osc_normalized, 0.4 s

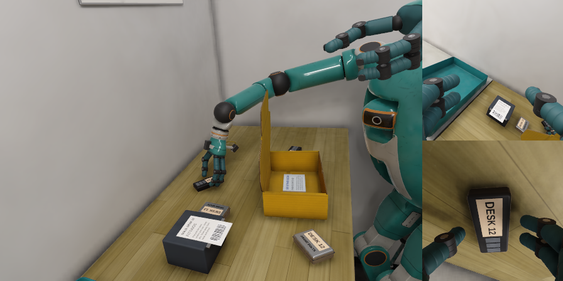R 659 -58 27, 33 19 -93, -48 88 1, 64, tips 0 -41 145, 12 40 147, -12 40 146. L 379 363 455, 95 6 -29, 13 -97 20, 76, tips 0 47 145, 12 -46 146, -12 -46 146. Base. Camera 554 785 522, 9 -92 -39, -99 -4 -13

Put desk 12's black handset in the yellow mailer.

[0.005, 0.002, -0.058, 0.000, 0.000, 0.000, -0.02, 0.000, 0.000, 0.000, 0.000, 0.000, 0.000, 0.000, 0.000, 0.000, 0.000, 0.000, 0.000, 0.000, 0.000, 0.000, -0.21, 0.000, 0.000, 0.000, 0.000, 0.000, 0.000, 0.000, 0.000, 0.000, 0.000, 0.000, 0.000]
